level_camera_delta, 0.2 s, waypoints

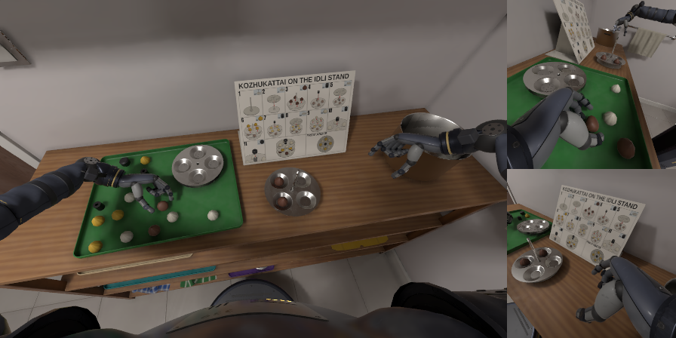R 393 490 365, -45 87 -22, -44 0 90, 52, tips 15 1 124, 15 92 125, 6 44 74, -10 40 66, -22 39 60. L -302 605 289, 48 67 -57, -77 0 -64, 33, tips 15 -13 125, 16 -80 126, 6 -44 74, -9 -40 66, -21 -39 60. Base. Head -3 55. Camera 642, 0 82 57, 100 0 0

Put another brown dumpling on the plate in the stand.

R500501500500501500501t500500500i500500500m500500499r500500500l501500499 L500504501500500500493t500495500i499505500m500500500r500500500l500500500 B500500500
